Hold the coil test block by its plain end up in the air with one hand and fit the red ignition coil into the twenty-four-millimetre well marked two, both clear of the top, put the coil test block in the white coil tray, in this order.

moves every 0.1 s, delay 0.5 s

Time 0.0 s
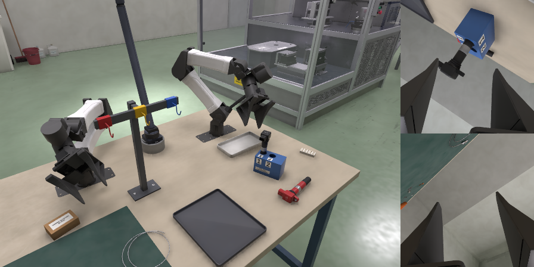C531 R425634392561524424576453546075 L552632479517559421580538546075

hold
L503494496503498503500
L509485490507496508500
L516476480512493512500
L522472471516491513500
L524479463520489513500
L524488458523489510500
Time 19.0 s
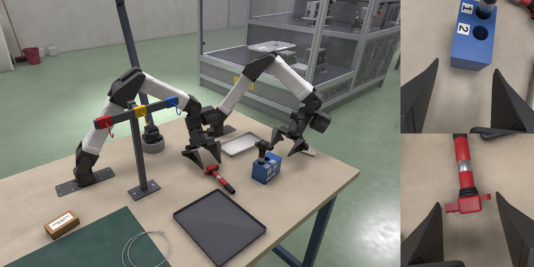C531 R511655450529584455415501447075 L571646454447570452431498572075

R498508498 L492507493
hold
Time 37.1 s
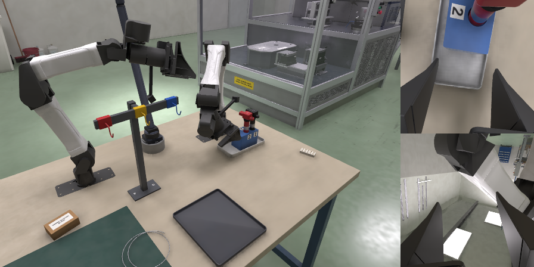C531 R493571465594520529466528590075 L534641484537590525554501416075

hold
hold
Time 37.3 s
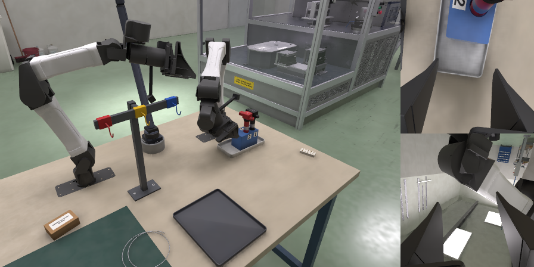C531 R493571465594520529466528590075 L533639483532592521554501416075

hold
hold
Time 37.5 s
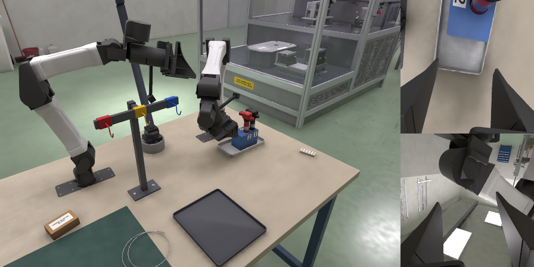C531 R493571465594520529466528590075 L533639483532592521554501416075

hold
hold
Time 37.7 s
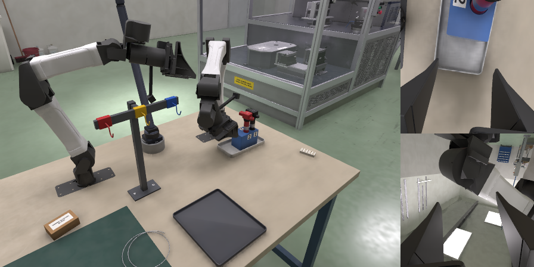C531 R493571465594520529466528590075 L533639483532592521554501416075

hold
hold
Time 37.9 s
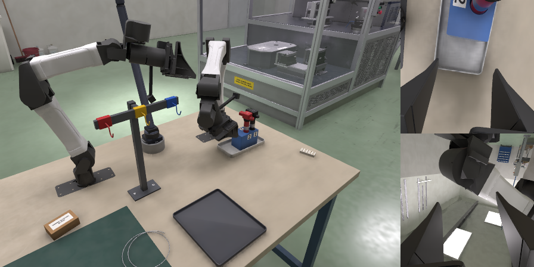C531 R493571465594520529466528590075 L533639483532592521554501416075

hold
hold
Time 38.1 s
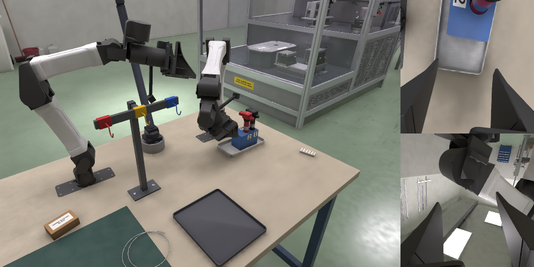C531 R493571465594520529466528590075 L533639483532592521554501416075

done
